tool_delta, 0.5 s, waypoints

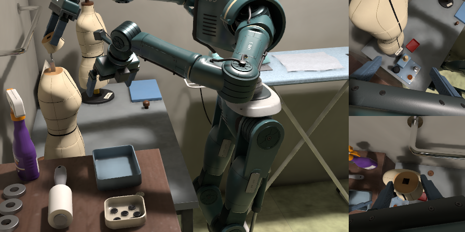R -365 379 1358, -44 87 -23, -47 -1 88, 60. L -195 495 1259, -33 82 47, 82 0 57, 110. Base. Camera 872, -1 42 91, 100 3 0

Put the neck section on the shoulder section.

R510490500501501500490 L500500500500500500500 B500500500
